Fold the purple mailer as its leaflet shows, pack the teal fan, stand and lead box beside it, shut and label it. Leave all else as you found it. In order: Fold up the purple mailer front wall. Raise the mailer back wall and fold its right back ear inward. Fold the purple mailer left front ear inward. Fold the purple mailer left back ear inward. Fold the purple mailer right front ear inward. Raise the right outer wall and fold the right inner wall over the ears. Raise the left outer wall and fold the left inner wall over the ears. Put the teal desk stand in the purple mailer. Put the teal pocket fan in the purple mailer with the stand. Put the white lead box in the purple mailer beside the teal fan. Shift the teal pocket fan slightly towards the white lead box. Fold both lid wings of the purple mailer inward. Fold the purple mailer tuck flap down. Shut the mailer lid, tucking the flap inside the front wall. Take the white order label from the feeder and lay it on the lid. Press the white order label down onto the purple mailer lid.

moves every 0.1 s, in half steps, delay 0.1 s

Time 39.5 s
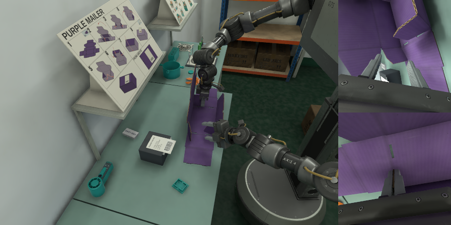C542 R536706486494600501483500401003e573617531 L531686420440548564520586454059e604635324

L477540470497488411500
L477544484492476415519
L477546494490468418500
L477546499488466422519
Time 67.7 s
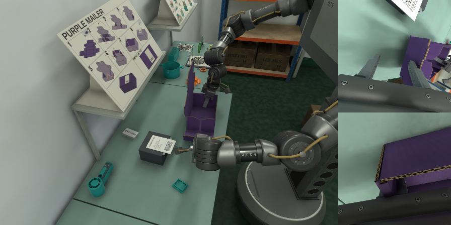C542 R538707485475596493479488403009e579619544 L520690397495578562516440578070e581626344

L510510560517500497500e501510513
L513516569515500496500e503514521
L513526569512500496500
L512538561508500498500
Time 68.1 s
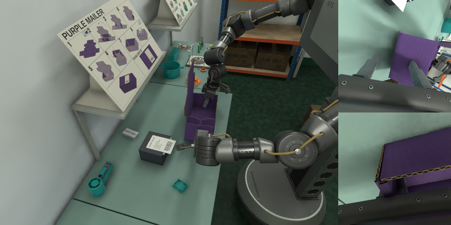C542 R538707485475596493480488403009e579619544 L522692409497571570514431570070e581627347

L508546549504500501500
L505546539
L503520528
L500488517500500500500
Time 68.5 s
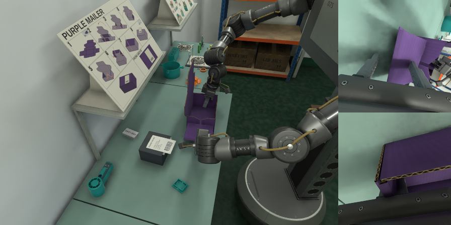C542 R538707485475596493479487403009e579619544 L524700418497569573514428568070e581631354

R500516500507500504500 L500464507506500499500
R500516500515500503500 L499460504509500497496
R500518500519500501500 L501466513509500497500
R498518499518498502500 L502474526503500499487
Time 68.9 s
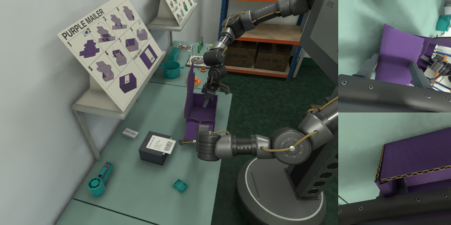C542 R538707485475597497479491403009e577619541 L525694420498566575514426566070e582632353

R500516500512498503500 L507478539492500502500
R499516502507498504500 L508476549483500503500
L507480553477500506500
L509488554472500505500
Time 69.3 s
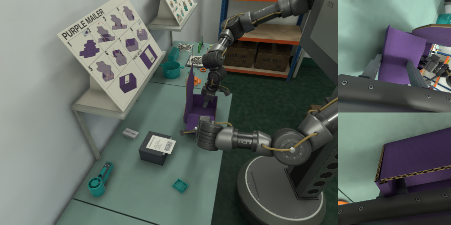C542 R538707485477597505479500402009e575618536 L526688427497570571514430570057e583633354

L508496552467502506500
L507504543459502506500e470474545
L503510531450500510500e459458550
L501516520441500513500e450442560
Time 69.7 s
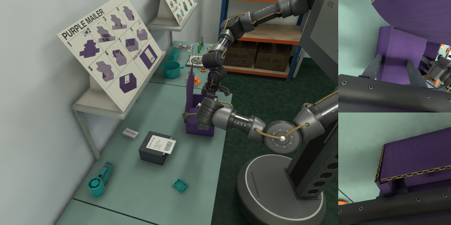C542 R538707485477597505480500402009e575618535 L528687436494583555518447583057e579631361

L499520509437500515500e446430577
L498526503438500513500e453428594
L496534499453500509500e474454584
L497542498471500507500e496488560
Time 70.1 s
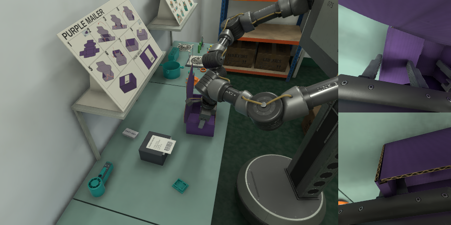C542 R538707485477597505480500402009e575618535 L529692438485598512521491597057e570618376

L497552491487500505500
L498554489497500508497
L497550483502500508500
L495540482503500509489
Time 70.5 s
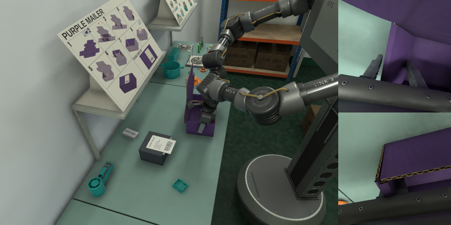C542 R538707485477597505480500402009e575618535 L528701437480598504521500598054e570619382

L494526481502500508500
L494514484501500506460
L495506489501500503460
L494504484499498502470
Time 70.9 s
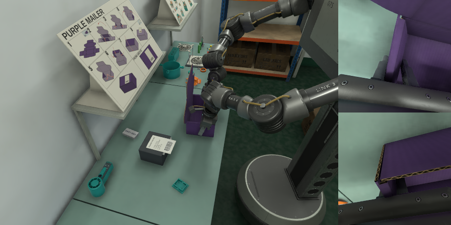C542 R538707484477597504480500402009e575618535 L528705435475597507521499598028e572623377

L495508489
hold
L498508503499502502500
hold
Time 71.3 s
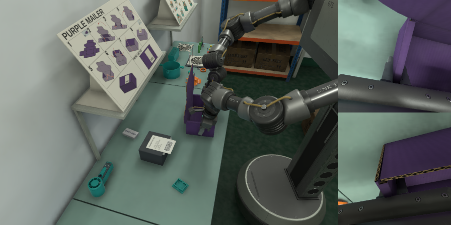C542 R538707484477597505480500402009e575618535 L527704432475597505520500598008e572623376

hold
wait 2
L498516503500500500509
L498524503
R498516506 L499532502
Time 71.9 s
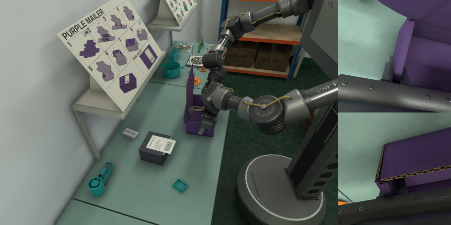C542 R538707484477597505479500402009e575618535 L527704433475597505521500598008e572622376

L499540502
L499548502
L500554500500498500500
L500556500
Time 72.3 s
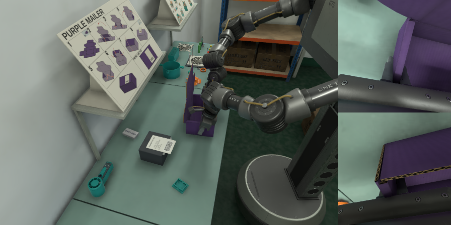C542 R539707484477597505479500402009e575618535 L527704433475597505521500598008e572622377

R492506502500500500500 L492504502498500499509
hold
hold
L501500503
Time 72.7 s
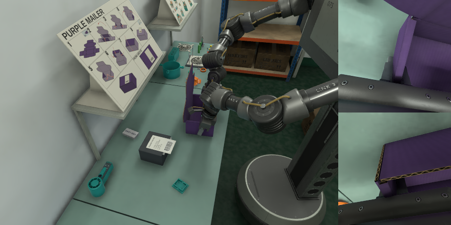C542 R538707484477597504479499402009e575618536 L526705433475597505521501598010e572623377

R502506501501500498500
R502504501501500498519 L502496501501500498518
R502494501 L499488502
R502478501502496501521 L498474499500500500506
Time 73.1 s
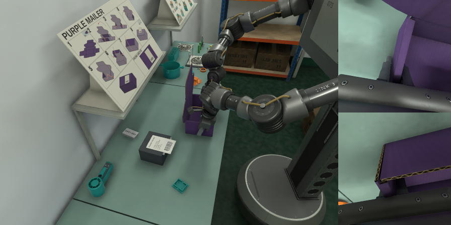C542 R538707484477597504479499402009e575618535 L526705433475597505521501598024e572623377

R503452499501480506500 L503450499
R506426499499464512500 L507428497e483468486
R508412498500452514500 L507414497e473448486
R511412502503448514500 L506416492500502500507e469436481
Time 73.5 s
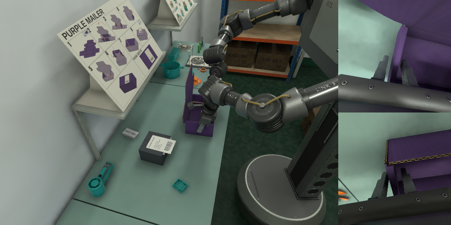C542 R538698484473596501491499400030e574614539 L527696433475597505521500598030e570619375

R522418515509444511500e498442549 L499428473502506501500e470432458
R536432529517440507500e491422545 L488452446505510503515e482438427
R559452552528434502500e490408539 L475482415507520507500e494450395
R575468571536430498500e492406533 L468508398508526510512e515474378
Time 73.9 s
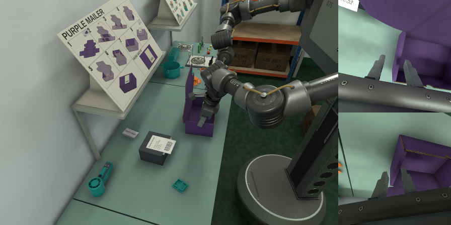C542 R543682487466594495529505405030e574602549 L526681428474596507525499597051e565606367

R588484581537428496500e501418534 L466530390508528510500e531500383
R589490587535426495500e516440545 L465538392508528510505e540512392
R589498590532424493500e538472562 L464542393506524509500e541512407
R588502591528422490500e557492580 L464538396505522511500
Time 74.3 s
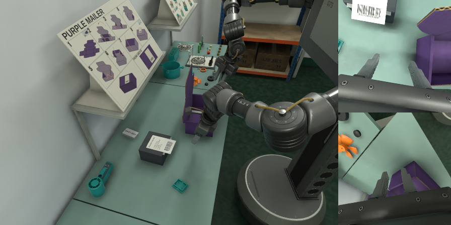C542 R559677502468595501571524434030e574586557 L519686407470594517542497590068e569604344

R587502593524422490500 L465538394503518509500
R584502593521422490500 L468536391502518508500
R582498597519420494500 L465532387503516507500
R577494596516418494500 L467530388503514507500
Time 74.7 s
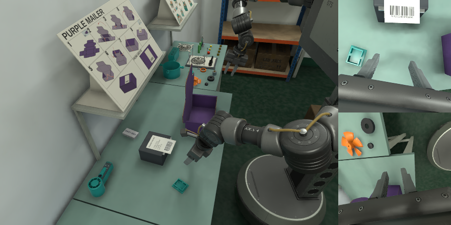C542 R576676520474596501595526485030e589585575 L512693386467591524555498584068e577606330

R573490595512418496500 L468526391502512508500
R563486589509426497500 L472522399500512507500
R540490559506452499500 L483514433
R515496525503478499500
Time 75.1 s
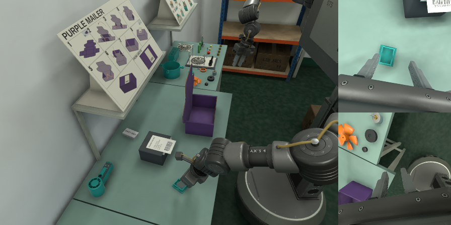C542 R590675539477597496590523538030e623582596 L506699364466589528562499578068e581607325

R499500502 L497504498500500500500
hold
hold
L493518514500500500486
